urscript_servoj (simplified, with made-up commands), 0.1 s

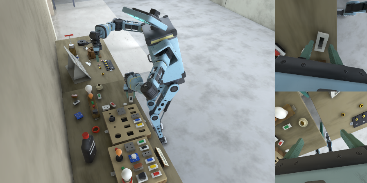R joints 115 16 -94 72 -82 91 -124, 559 -78 267, 1 0 -100, 0 -100 0, 110. L joints 74 63 -89 134 60 -80 -25, 296 256 52, 0 0 -100, -99 14 0, 45. Torso joints 480. Base. Camera 368 1680 1258, -7 -77 -63, -99 11 -2
right: servoj([2.0013, 0.2779, -1.6447, 1.2523, -1.4343, 1.5808, -2.1721])
right: rq_move(0)
left: servoj([1.2919, 1.1047, -1.5586, 2.3343, 1.0421, -1.3993, -0.4394])
left: rq_move(151)
set_torso([0.480])
set_base([0.000, 0.000, 0.0000])

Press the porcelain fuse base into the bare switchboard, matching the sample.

right: servoj([2.0004, 0.2780, -1.6448, 1.2516, -1.4343, 1.5804, -2.1729])
left: servoj([1.2907, 1.1091, -1.5581, 2.3365, 1.0417, -1.3937, -0.4449])
